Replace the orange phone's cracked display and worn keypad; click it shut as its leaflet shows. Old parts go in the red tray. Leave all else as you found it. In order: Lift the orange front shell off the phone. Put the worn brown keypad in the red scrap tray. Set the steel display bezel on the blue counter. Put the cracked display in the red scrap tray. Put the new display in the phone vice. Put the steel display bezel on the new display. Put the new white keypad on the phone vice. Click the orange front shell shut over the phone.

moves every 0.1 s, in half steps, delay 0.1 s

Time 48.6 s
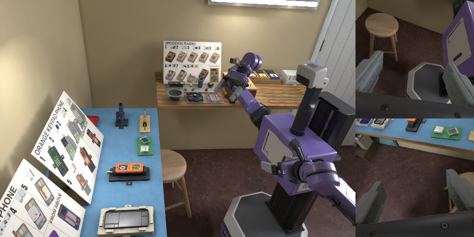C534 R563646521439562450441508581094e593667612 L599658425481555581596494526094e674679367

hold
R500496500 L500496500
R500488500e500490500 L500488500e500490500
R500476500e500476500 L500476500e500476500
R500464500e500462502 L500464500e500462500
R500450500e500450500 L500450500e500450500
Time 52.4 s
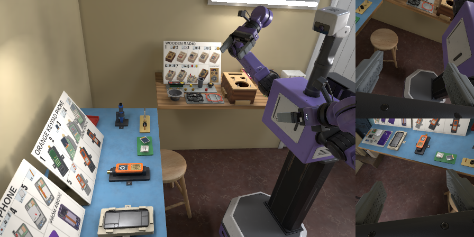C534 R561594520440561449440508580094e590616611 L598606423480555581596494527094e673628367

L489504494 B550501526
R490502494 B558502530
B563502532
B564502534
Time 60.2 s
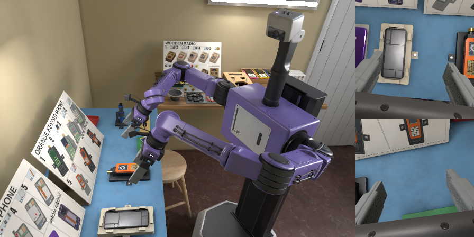C534 R450682493439579494489500599094e514641575 L472668416450586487496513599094e569622376

L456556665515494531500
L470542644516496527500
L482530615515498521500
L489518580511500514500
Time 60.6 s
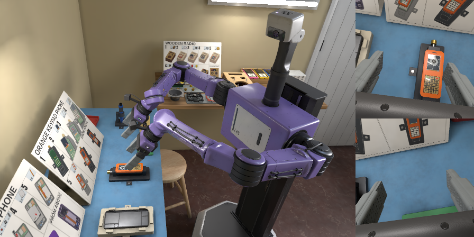C534 R450682493439579494489500599094e514641575 L463678441438577489489506599094e559632390

R500500500 L496510548506500509500
hold
hold
hold
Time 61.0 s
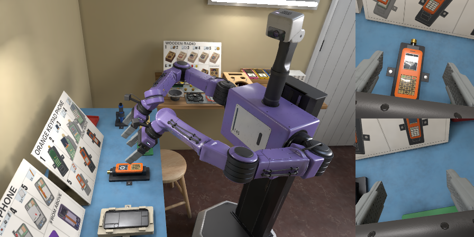C534 R450682493439579493489500599094e514641575 L462680452433574492489501599094e556635395

hold
L495526497500500500470
L492552493
L490578492
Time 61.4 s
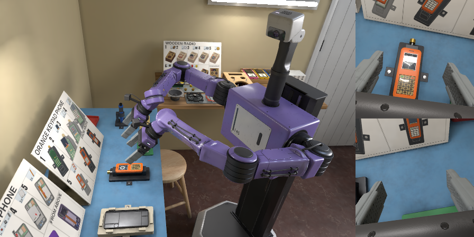C534 R450682493439579493489500599094e514641575 L462681452433573492489500599094e556635395

L488586492
L492580493
L495564497502502502500
L500542498
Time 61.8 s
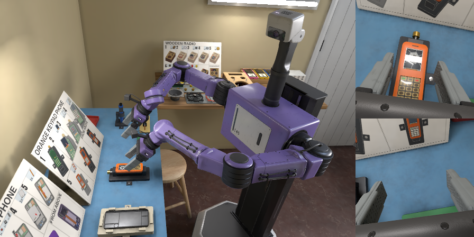C534 R450682493439579493489500599094e514641575 L460694451433574492489500599064e556642396

hold
L502510500500500500500
L500502500500500500474
hold
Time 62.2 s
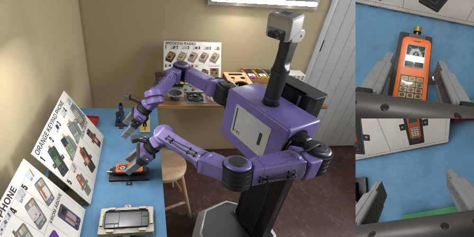C534 R450682493439579493489500599094e514641575 L460698450432573493489499599064e556645396

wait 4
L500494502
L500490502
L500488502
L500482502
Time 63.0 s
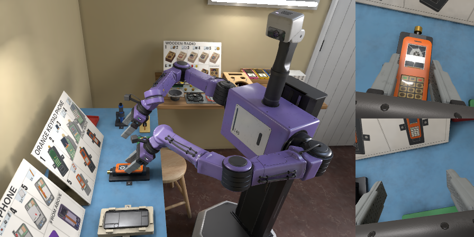C534 R450683493439579493489500599094e514641575 L460698450433574493489500599047e556645396

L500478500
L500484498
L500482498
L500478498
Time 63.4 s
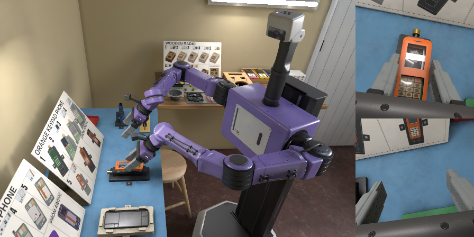C534 R450682493439579493489500599094e514641575 L460695451432573493490499599047e556643395

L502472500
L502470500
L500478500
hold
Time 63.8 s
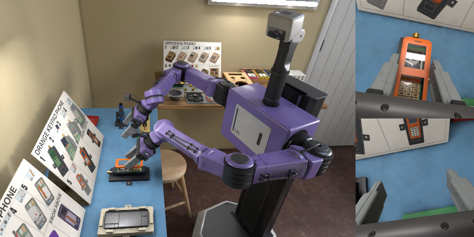C534 R450682493439579493489500599094e514641575 L460691451432573493489499599048e556641395

L500494500
hold
hold
hold
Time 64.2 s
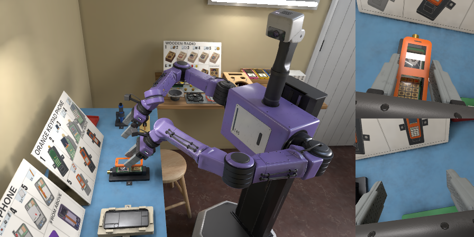C534 R450682493439579493489500599094e514641575 L460690451432573493489499599047e556640395

L507492474
R501500496500500500460 L515486446
R509498476500500500460 L524478413
R519496449500500500460 L531476389
R531496419500500502486 L535480371
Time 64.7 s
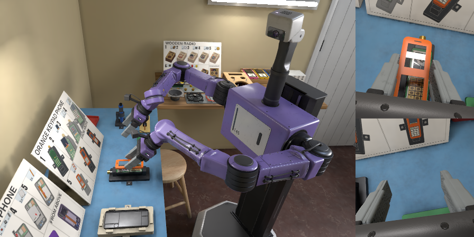C534 R450683493439579493489500599062e513641575 L461688445432573493489500599047e558639389

R541496397 L538486365
R546500383499500504500 L538494367
R548506375499500504500 L536500377e564510416
R548514375499500504500 L530504395
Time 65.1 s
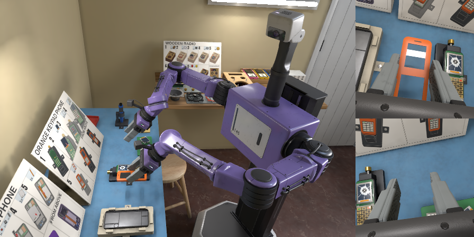C534 R455682481438578493489500599048e505638565 L466686427432573493490499599047e567638373

R545522379499500504500 L524506415
R542526394 L516504443
R536530410e470510408
R527532435498498502500e481512431
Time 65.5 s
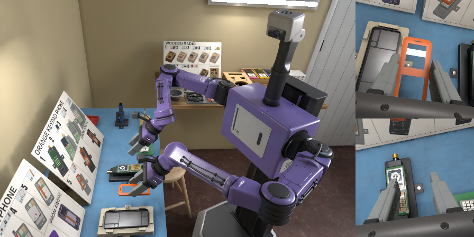C534 R463685460436577493489500599048e497636548 L471686410432573493490499599047e575639364

R517530455e488516454
R511522475
hold
hold
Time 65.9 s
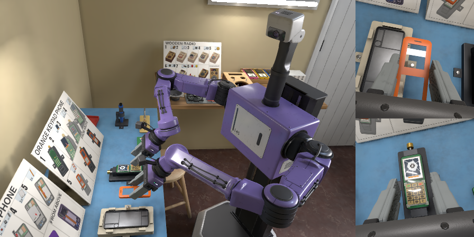C534 R466689452436576493489500599048e494638539 L472686409432573493489499599047e576640363

hold
hold
R500518500500500500494
R498534500
R498544500
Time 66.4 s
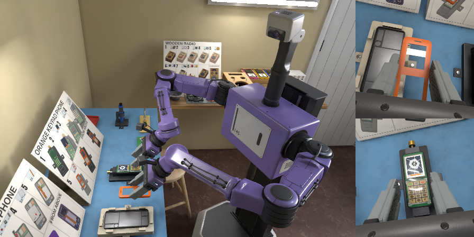C534 R467690451436576492489500599048e494639538 L472686409432573493489499599047e576640363

R500542500
R500530500
hold
hold
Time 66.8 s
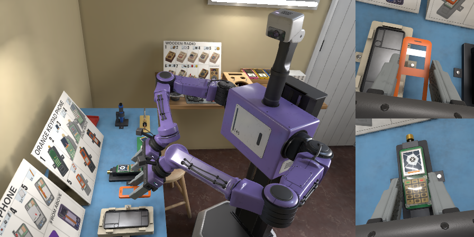C534 R466697451436576493489500599042e494641538 L472687409432573493489499599047e576640363

R502502500500500500489
hold
hold
hold
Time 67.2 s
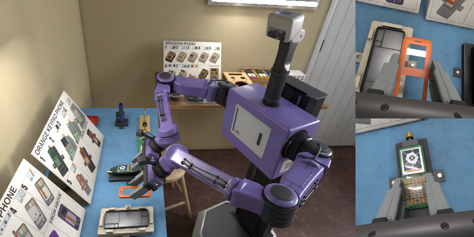C534 R467698451435576493489500599033e494642538 L472686409432573493489499599047e576640363

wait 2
R500492500
R498484502
R489472515
R477466534
R460462560500498500500
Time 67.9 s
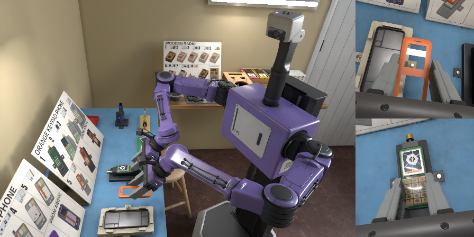C534 R466696452436576493489500599033e494641538 L472686409432573493489499599047e576640363

R444462582500496500500
R432460601500494500500
R426460610500492500500
R423460615500492500500
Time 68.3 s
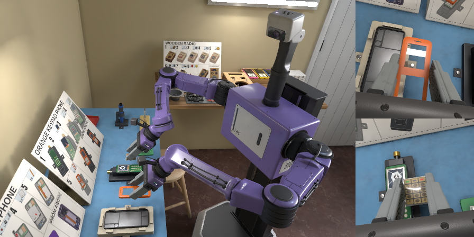C534 R460691460436576492487500599033e498639550 L472686409432573493489499599047e576640363

R421462618500492500500
R420464620500492500500
R420464620500490500500
R418466618500490500500
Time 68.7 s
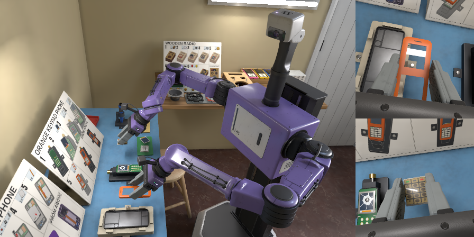C534 R447684480436576489482500598033e506640566 L472686409432573493489499599047e576640363

R418468618500490502500
R415474617500490502500
R413480617500490502500
R411490616500490500500
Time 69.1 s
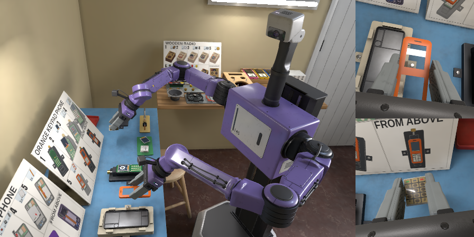C534 R434679498437576485477500597033e514641576 L472686409432573493489499599047e576640363

R406496613500490500500
R403508609500490500500
R400518606500490500500
R399532600500490502500
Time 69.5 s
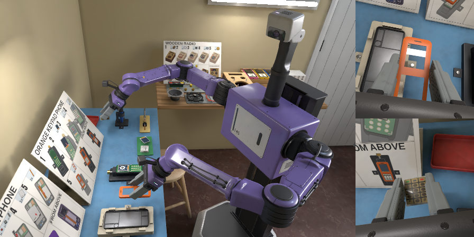C534 R419678515438577482471500596033e517641579 L472686409432573493489499599047e576640363

R398544594500492502500e470508474
R400554587500492502500e461512463
R403560581500494502500e455514453
R413558570500494502500e452516447
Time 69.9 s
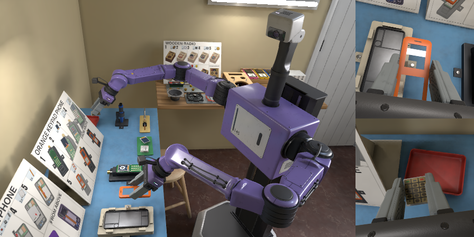C534 R403684530439577478466500594033e514642575 L472686409432573493489499599047e576640363

R427556559e457518444
R446550545
R465544528500498500500
R481532514
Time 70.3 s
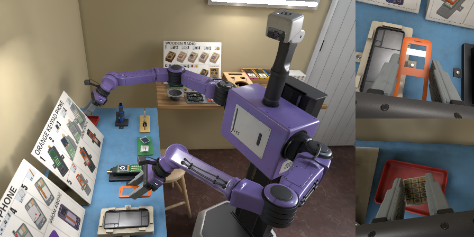C534 R391693540440576477464500593033e507644567 L472686409432573493489499599047e576640363

hold
hold
hold
hold
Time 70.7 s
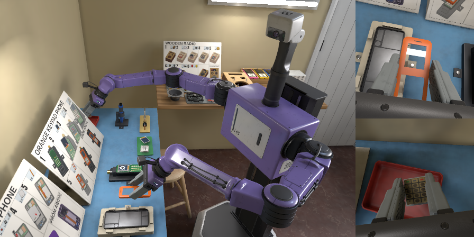C534 R389697542440576476463500593033e505646564 L472687409432573493489499599047e576640363

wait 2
R498514498500496500500
R495528497500494500500
R496542499500492500500
R496550499500492500500
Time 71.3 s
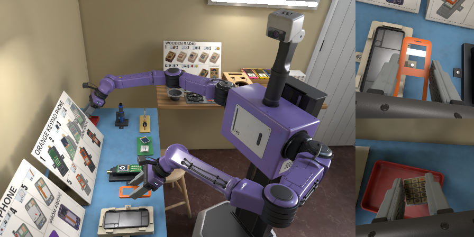C534 R388698542440576475462500592033e504647563 L472686409432573493489499599047e576640363

R498546500
R500538500500496500509
R502524500
hold
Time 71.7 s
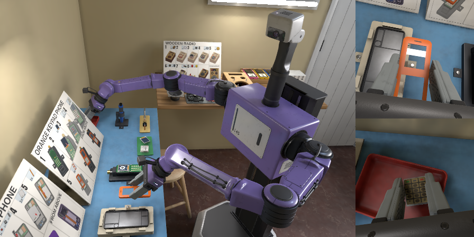C534 R388705542441577473459500591035e503650561 L472686409432573493489499599047e576640363

hold
hold
hold
R500500500500500500506
hold
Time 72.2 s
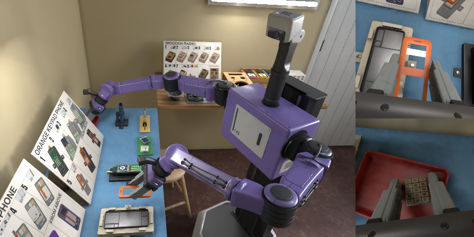C534 R388707542442577473458500591042e503650561 L472686409432573493489499599047e576640363

hold
hold
R500488500
R502468500
R508440492
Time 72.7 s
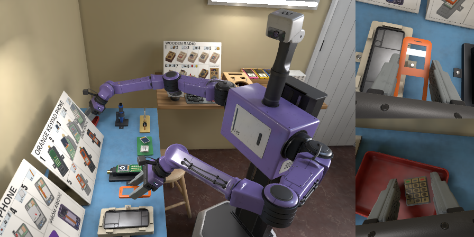C534 R388707542442577473458500591048e503650560 L472686409432573493489499599047e576640363

R522416481500502500500
R541402462500504500500
R560400446500508500500
R577406432500510500500
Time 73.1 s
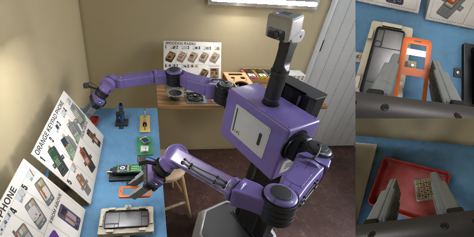C534 R391694538441577474459500591048e505646565 L472687409432573493489499599047e576640363

R589414419500510500500
R595426410500510498500
R597440401500512498500
R597454393500512498500
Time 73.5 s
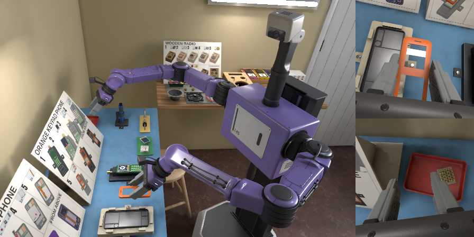C534 R403683528440576477464500593048e513641574 L472686409432573493489499599047e576640363

R594468387502512498500
R591482382502512498500
R587494376502514498500e477498478
R585504373500514498500e468498466
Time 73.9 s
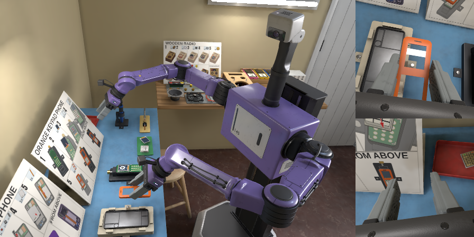C534 R419676509439577482471500596048e514640576 L472686409432573493489499599047e576640363

R582514371500514498500
R578522370500512498500
R576528371500512498500
R574530369500512498500
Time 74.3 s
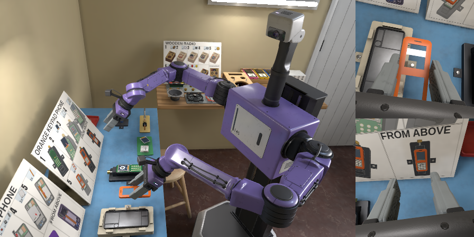C534 R431678490439578486478500598048e509639570 L472686409432573493489500599047e576640363

R572532370500512498500
R570534372500512498500
R571534374500510500500
R566534381500508500500
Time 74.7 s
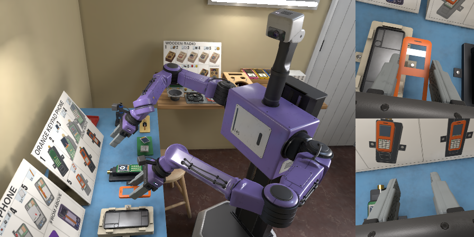C534 R441683472439578490484500599048e501638558 L472686409432573493489500599047e576640363

R560532393500506500500
R548528412500506500500
R537526435
R525522458
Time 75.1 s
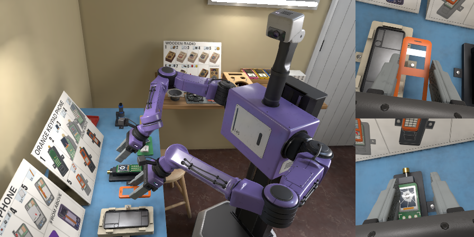C534 R451688454438578493488500599048e495637542 L472686409432573493489499599047e576640363

R513514477
hold
hold
hold
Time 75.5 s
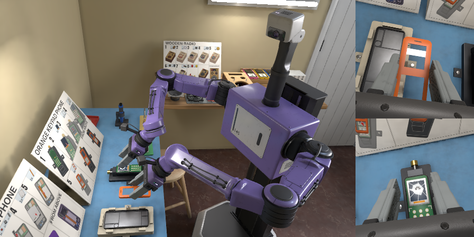C534 R454691450438578493489500599048e494637536 L472686409432573493489499599047e576640363

R502500500
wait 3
R500516500500500498496
R500532500e498524500
R498544502e498528500
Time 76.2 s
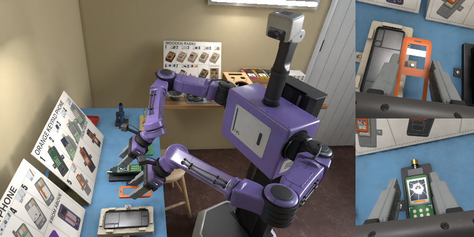C534 R454691450438578493489500599047e494637536 L472686409432573493489499599047e576640363

R500542502
R500530502
hold
R500506500
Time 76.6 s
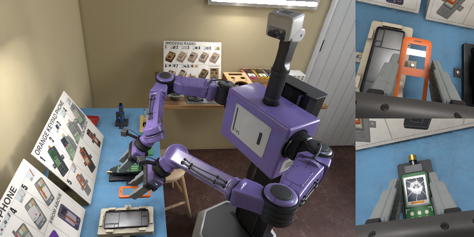C534 R454698450439579493489500599044e494641536 L472687409432573493489499599047e576639363

R500502500500500500490
hold
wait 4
R500496500
R500492500
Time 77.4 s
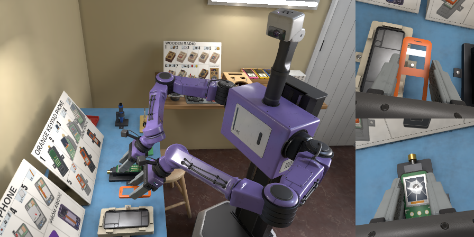C534 R454698450439579493489500599037e494641536 L472686409432573493489499599047e576639363

R500484500
R498478502
R492476520
R485480542
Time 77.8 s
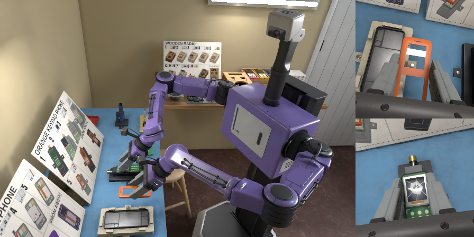C534 R454696450439579493489500599037e494641536 L472686409432573493489499599047e576639363

R474488575
R463498600
R459520611
R460542609
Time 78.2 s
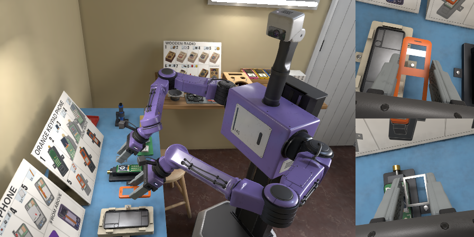C534 R450694459439579493489500599037e496640545 L472686409432573493489499599047e576639363

R471562582
R481572555
R491568526
R499556513500500500511
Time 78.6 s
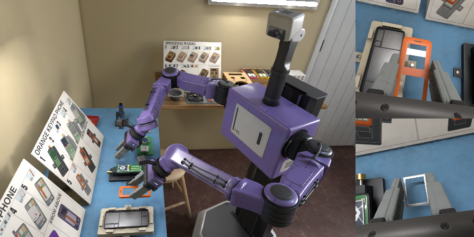C534 R445703473439579493489500599037e500643556 L472686409432573493489499599047e576639363

R501536504
hold
hold
hold
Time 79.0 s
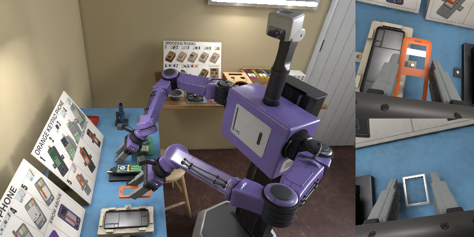C534 R445709474439579493489500599048e500645557 L472686409432573493489499599047e576639363

hold
R500478500
R501454496
R504424483500500502500
R513406464e492472483
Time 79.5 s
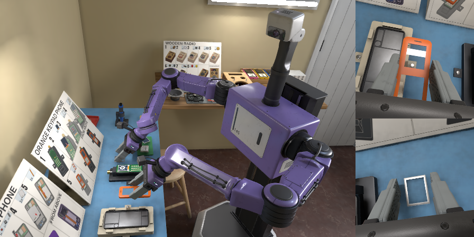C534 R445705474439579493489500599048e500644557 L472687409432573493489499599047e576639363

R526410433501500504500e479474453
R537426406499500506500
R540450393499500506500
R538470395499500506500
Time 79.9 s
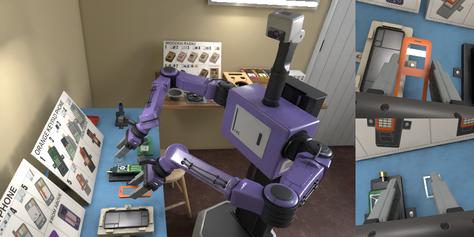C534 R448692464437577493489500599048e498640552 L472686409432573493489499599047e576640363

R531488415
R523500438
R514506462500500502500
hold
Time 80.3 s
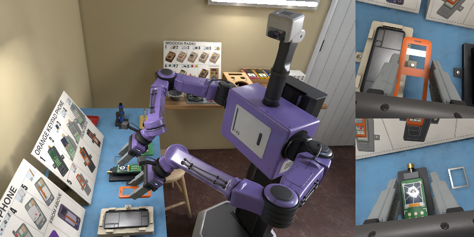C534 R453690451435576493489500599048e494638539 L472686409432573493489499599047e576640363

hold
hold
hold
R502516500500500500494
R502532500
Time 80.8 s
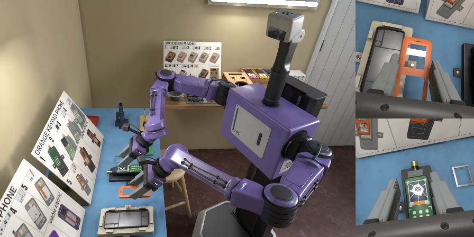C534 R454691450435576493489500599048e494638537 L472686409432573493489499599047e576640363

R502544500
R500542500
R500530500
hold
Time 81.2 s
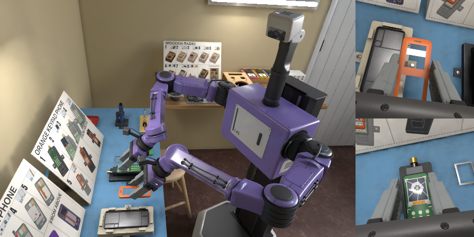C534 R454696450435576493489500599042e494640536 L472686409432573493489499599047e576640363

hold
R500502500500500500489
hold
hold
